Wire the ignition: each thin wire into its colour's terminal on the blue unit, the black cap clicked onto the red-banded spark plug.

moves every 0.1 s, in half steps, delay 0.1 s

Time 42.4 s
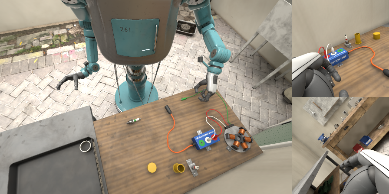C562 R385680358492499400401507508096t515488623i521606624m504606625e420622438 L573652335454587483474505597012t517472606i517434608m507457574e589617437

L510522542498492531500
L503514523499496518500
hold
L500500500501500502500
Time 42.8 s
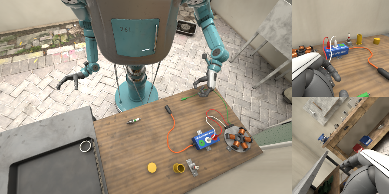C562 R385680358492499400401507508096t515488623i521606624m504606625e420622438 L574655342439577480469501595012t517472606i517434608m507457574e588612446

hold
L500500500
L487512495502500495500
L465532489504498489500
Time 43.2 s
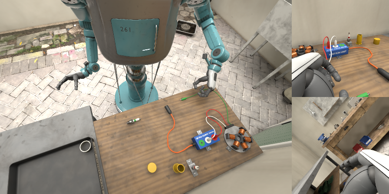C562 R385680358492499400401507508096t515488623i521606624m504606625e420622438 L574655342439577480469500595012t517472606i517434608m507457574e588612446

L449548483506496484500
L444552481507496482500
L453546483506496484500
L471538489
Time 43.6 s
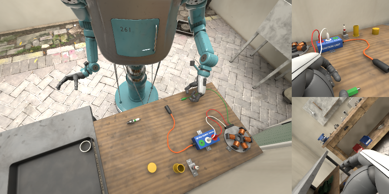C562 R385680358492499400401507508096t515488623i521606624m504606625e420622438 L564665339448584482467500594012t517472606i517434608m507457574e579619443

L485532496
L493526499501500497500
L497518499
L500508500
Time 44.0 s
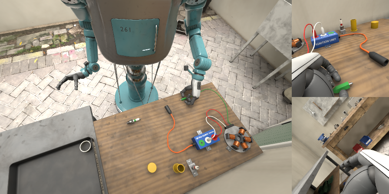C562 R385680358492499400401507508096t515488623i521606624m504606625e420622438 L561671338451586483466500594012t517472606i517434608m507457574e574623441

hold
hold
Lt500495500i500505500
hold
Li500505500
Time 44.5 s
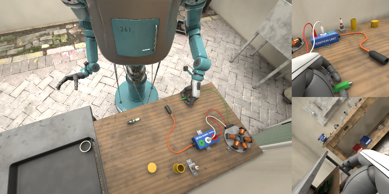C562 R385680358492499400401507508096t515488623i521606624m504606625e420622438 L561672338451586483466500594009t517470606i518437608m507457574e573623441

Lt500498500i500505500
Li501505500
Lt500498500i501505500
Lt501498498i501504497
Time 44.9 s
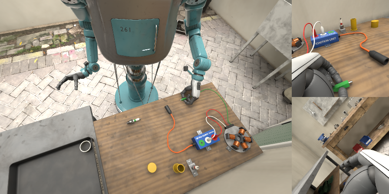C562 R385680358492499400401507508096t515488623i521606624m504606625e420622438 L561672338451586483466500594003t517467606i518442608m507457574e573623441

Lt501488493i502511492m500500498
Lt503481488i504517487m500500497
Lt502485492i503513492m500500497
Lt501488494i502511494m500500497
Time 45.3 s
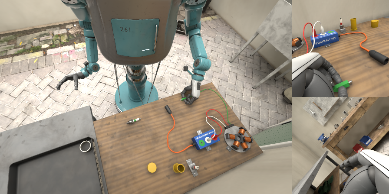C562 R385680358492499400401507508096t515488623i521606624m504606625e420622438 L561672338451586483466500594001t518466606i519443607m507457571e573623441

Lt500490495i502510496m500500497
Lm500500497
Li502510495m500500497
Lt501489494i502511494m500500497
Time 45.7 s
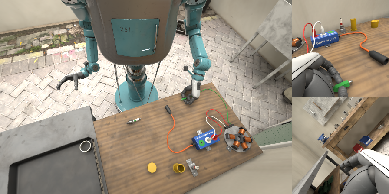C562 R385680358492499400401507508096t515488623i521606624m504606625e420622438 L561672338451586483466500594001t518466606i519443608m507457568e573623441

L500500500t501485491i502514491m500500497
L500492500t501483490i501517489m500500497
L500482500t503481488i500518487m500499498
L500470496498500496500t504479487i503520486
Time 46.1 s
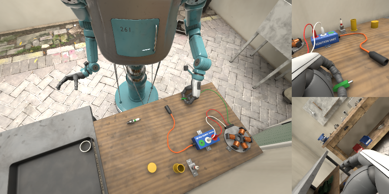C562 R385680358492499400401507508096t515488623i521606624m504606625e420622438 L561671338451586483466499594000t517465606i520444608m507457564e574623441

L500462489500502491500t503482489i503517488m500499499
L501460478502504479500t502486492i503514491m500499498
L503456466503506468500t502490495i502510494
L503450457505510456500
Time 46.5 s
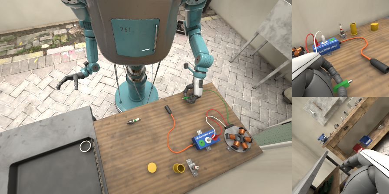C562 R385680358492499400401507508096t515488623i521606624m504606625e420622438 L562663335461591484468502595001t517465606i519443608m507455562e573624439

L502446451505510452500t502489494i502511493
L504446448504510450500t501490495i502510494m500500501
L505450446505510447500
L506458445505510447500
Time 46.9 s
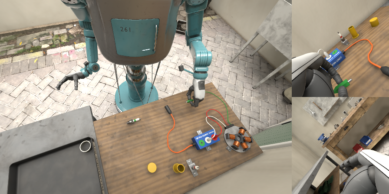C562 R385680358492499400401507508096t515488623i521606624m504606625e420622438 L564652325493599489477509597001t519465606i518444608m507455562e575630424

L507466440505510447500
L508476438504510450500
L507482436504510450500
L508490433504510450500
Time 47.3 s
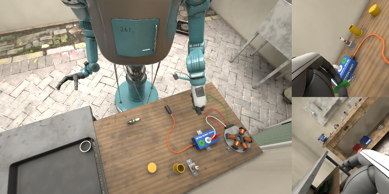C562 R385680358492499400401507508096t515488623i521606624m504606625e420622438 L567646312530595492488512599001t519465606i518444608m507455562e577632403

L508494429505510447500
L508498429505510447500
L511500430504512450500t500489494i502511493
L511504430504512450500t501487492i503513491
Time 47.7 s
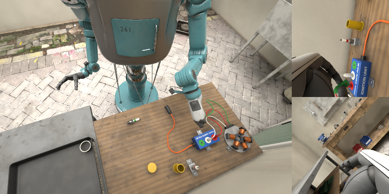C562 R385680358492499400401507508096t515488623i521606624m504606625e420622438 L570644297563577493499510599001t519465606i518444608m507455562e575630386

L511506430504512450500t501484491i503515490
L510516432504510450500t502482489i504517488
L511526436505510452500t502480487i504519486
L510530448503510457500t502478486i504521484
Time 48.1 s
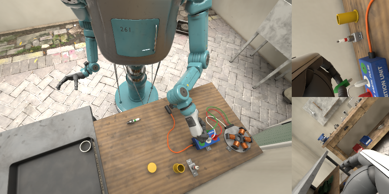C562 R385680358492499400401507508096t515488623i521606624m504606625e420622438 L573645282586549489510504599001t518465606i519444608m507455562e573626374

L508528459503508468500i505521484
L506518478501506482500
hold
L500502500t502482488i504518487
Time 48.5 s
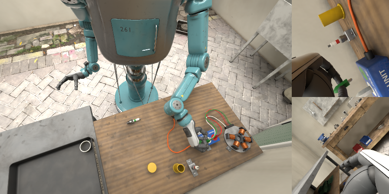C562 R385680358492499400401507508096t515488623i521606624m504606625e420622438 L575649275594531486515500599001t518465606i518444608m507455562e570624368

Lt501485491i503515490m500499498
Lt500490494i502511493
Lt500491495i502510494m500500499
Lm500501501
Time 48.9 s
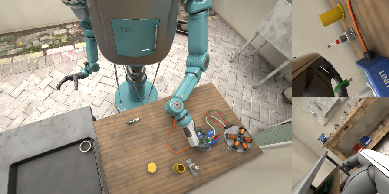C562 R385680358492499400401507508096t515488623i521606624m504606625e420622438 L575649275594531485515501599002t518465606i518444608m507454561e570624368

L500504500504500498500
L499514498507500495500
L499520498508502494500
L499522498508504494500
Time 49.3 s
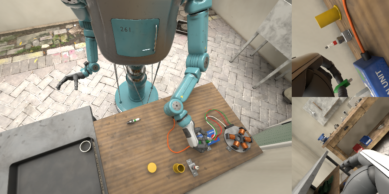C562 R385680358492499400401507508096t515488623i521606624m504606625e420622438 L575651275595530486515497599001t518465606i520444608m507455562e569624367

L500516500507502495500
hold
hold
hold
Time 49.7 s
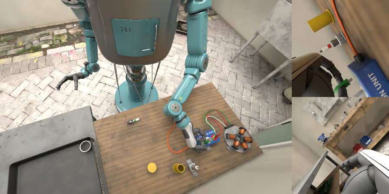C562 R385680358492499400401507508096t515488623i521606624m504606625e420622438 L575653275595528486516493598001t518465606i520444608m507455562e568624367

hold
L500506500
L500510500
L498512501
L498512501
L497512503t502489494i501512492m500500501
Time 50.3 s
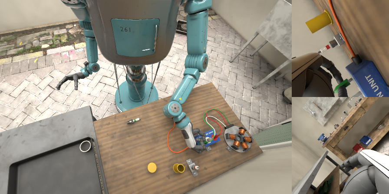C562 R385680358492499400401507508096t515488623i521606624m504606625e420622438 L575655275595527486516493598001t518465606i520443608m507455562e568624367

L498512505t502487493i501514491
L500516504t503485491i503516489
L502518504t503482489i504517487
L502520504t503480488i504519486
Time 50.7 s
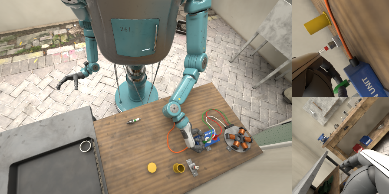C562 R385680358492499400401507508096t515488623i521606624m504606625e420622438 L575656275595527486516494598001t518465606i519444608m507455563e567625367

L502520505t504478486i505521484
L502522505
L503524507
L503524507t504478486
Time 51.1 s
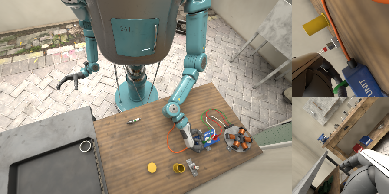C562 R385680358492499400401507508096t515488623i521606624m504606625e420622438 L574657275595527486516494598001t517465606i518443608m507455563e567625367

L501502497500500500500
L502500499503500501500
hold
L503502501
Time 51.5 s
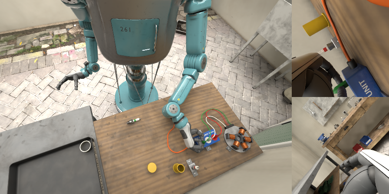C562 R385680358492499400401507508096t515488623i521606624m504606625e420622438 L574658275595528486516494598001t517465606i519444608m507455563e567625367

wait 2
L501502502502500499500t503480487i504519486
L498502501t501490495i502510495
L488498503t500501500i500501500
L474494505501500502500i500499500
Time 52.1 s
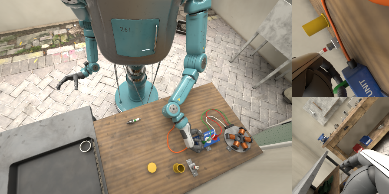C562 R385680358492499400401507508096t515488623i521606624m504606625e420622438 L574658275595527486516493598001t517465606i519443609m507455563e567625367

L459486507504502505500t500502500i500498499
L449474507507504510500t500502500i500498499
L447460508513508520500t500507500i499491500m500501505
L447450513522510530500t500505500m500502507
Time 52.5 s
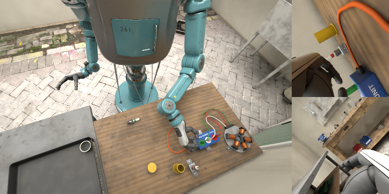C562 R385680358492499400401507508096t515488623i521606624m504606625e420622438 L565654277593533485519491598005t517468606i518441608m507455563e564626368

L455454517527512536500m500502508
L468466521528514540500m499500506
L481476526527514541500i500500499m499499504
L488482527527514541500
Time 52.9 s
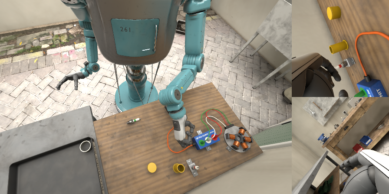C562 R385680358492499400401507508096t515488623i521606624m504606625e420622438 L556646281579560486532479592012t517472606i518434608m506457572e564626368

L491486528528514540500m500500502
L490486526529514542500
L490486526529512542500
L492488526528512540500
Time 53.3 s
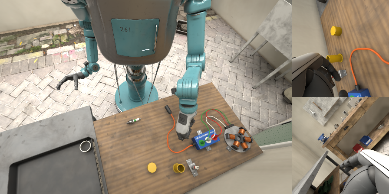C562 R385680358492499400401507508096t515488623i521606624m504606625e420622438 L553644287556582493549474583012t517472606i518434607m506457574e567625368

L492492526528514540500
L490496526528514540500
L489500525529514542500
L491506524529514542500
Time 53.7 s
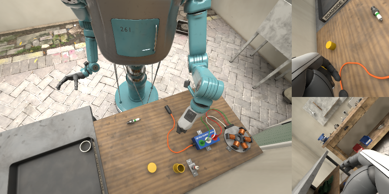C562 R385680358492499400401507508096t515488623i521606624m504606625e420622438 L550643293530595507565474572012t517472606i518434607m506457574e568623366

L491510524527514541500e521488493
L491516524527514541500e538484497
L492520526528514540500e540482496
L492522526529514542500e531484495
